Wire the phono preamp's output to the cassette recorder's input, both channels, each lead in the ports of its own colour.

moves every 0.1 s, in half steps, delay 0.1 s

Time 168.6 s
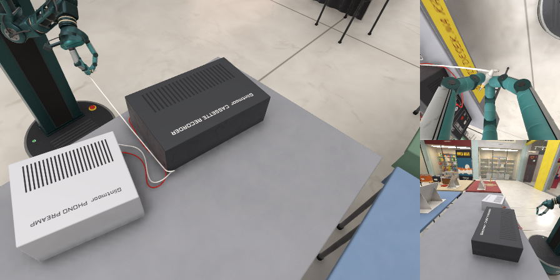C552 R394671465532590471508528596004t500482652i506503648m494503648e319655503

R490500537503504503500
R499500540504504502500
R514500541505504503500
R528500542507504505500
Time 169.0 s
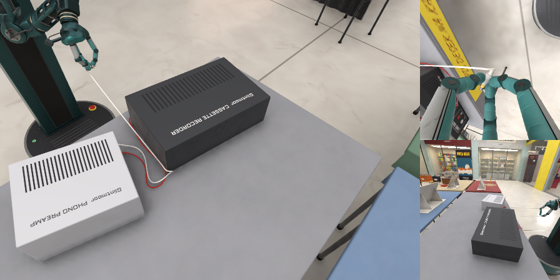C552 R393672473530591472510526596004t500482652i506503648m494503648e319655502

R547498544507504505500
R563498544507504505500
R572498539507506505500
R577498529508506504500
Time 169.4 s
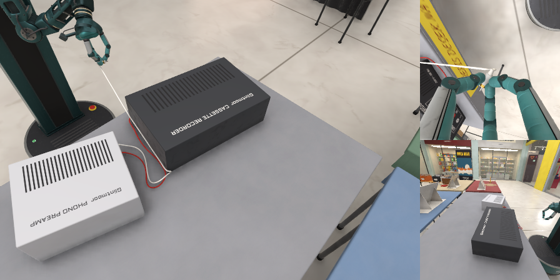C552 R403672482526593475512523597004t500482652i506503648m494503648e331654504

R581498521508506504500
R581500515510506505500
R581500513508506504500
R583502508507506505500
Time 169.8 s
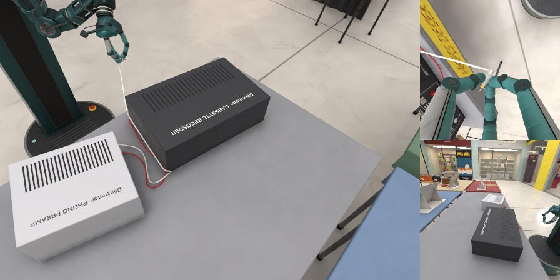C552 R420672487521595479516517597004t500482652i506503648m494503648e350650507

R583502506507506505500
R582502504508504504500
R582502504507504502500
R575500502507506502500
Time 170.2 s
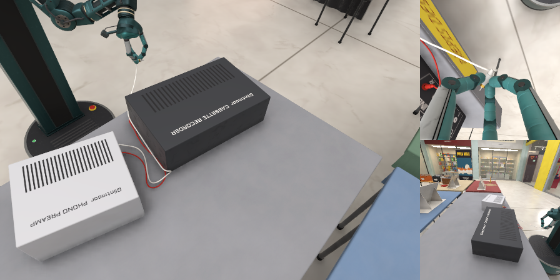C552 R438672488517597483520513597004t500482652i506503648m494503648e368642508

R547500503
R517500501
hold
R497498500
